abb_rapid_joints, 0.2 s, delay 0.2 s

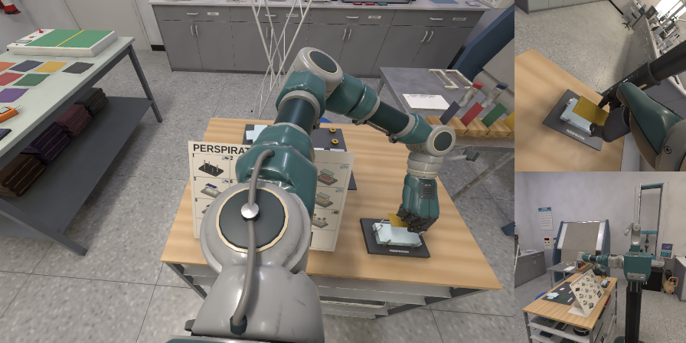R joints 83 100 120 87 48 68 -80, -335 -386 107, -2 -1 -100, 1 100 -1, 22, tips 15 22 124, 15 72 125, 6 45 63, -10 42 56, -22 42 51. Torso joints 726. Base. Head -86 50. Camera 53 -82 643, 5 -64 -77, -100 -7 0
MoveAbsJ [82.6,100.3,120.0,86.8,47.9,67.7,-79.8], vmax, fine, tool0;
g_MoveTo 21.9;
Set_thumb [15.2,21.7,124.1];
Set_index [15.0,72.2,125.4];
Set_middle [6.4,44.9,62.6];
Set_ring [-10.3,42.0,56.0];
Set_little [-22.0,42.0,50.8];
Set_torso [725.8];
Set_base [0.0,0.0,0.0];
Set_head [-85.8,50.1];

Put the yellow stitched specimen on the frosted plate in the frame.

MoveAbsJ [83.8,101.6,120.1,86.4,45.9,67.3,-79.4], vmax, fine, tool0;
g_MoveTo 6.3;
Set_thumb [15.3,30.6,123.3];
Set_index [15.8,64.2,124.0];
Set_ring [-10.5,42.3,55.9];
Set_little [-21.6,42.0,50.7];
Set_base [-0.1,0.0,0.0];
Set_head [-85.7,50.1];
